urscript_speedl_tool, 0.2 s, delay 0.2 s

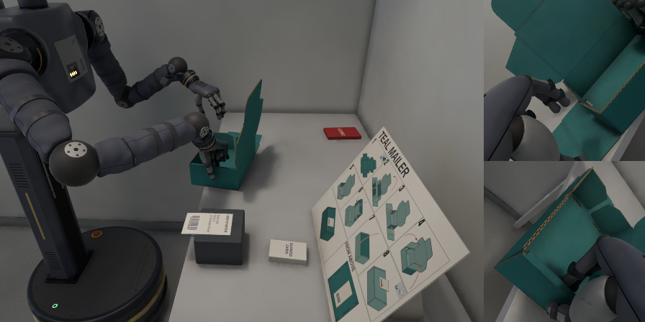R -91 582 921, 16 98 -9, 16 6 99, 4, tips 16 25 124, 20 45 124, 6 43 123, -10 42 56, -22 41 51. L -115 510 1196, 27 95 -13, -78 29 55, 65, tips 15 -7 124, 24 -87 125, 6 -87 125, -10 -40 66, -21 -39 60. Base. Camera 1380, -1 51 86, 100 1 0

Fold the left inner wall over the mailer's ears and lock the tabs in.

speedl(in_tool([0.003, -0.006, 0.000, -0.02, -0.01, -0.14]), a=5) # right
rq_move(255) # right
set_thumb([-0.005, -0.002, -0.003]) # right
set_index([0.000, 0.000, 0.000]) # right
set_middle([0.000, 0.000, 0.000]) # right
set_ring([-0.004, 0.008, -0.002]) # right
set_little([0.000, 0.000, 0.000]) # right
speedl(in_tool([0.000, 0.000, 0.000, 0.00, 0.00, 0.00]), a=5) # left
rq_move(84) # left
set_thumb([0.000, 0.000, 0.000]) # left
set_index([0.000, 0.000, 0.000]) # left
set_middle([0.000, 0.000, 0.000]) # left
set_ring([0.000, 0.000, 0.000]) # left
set_little([0.000, 0.000, 0.000]) # left
set_base([0.000, 0.000, 0.00])
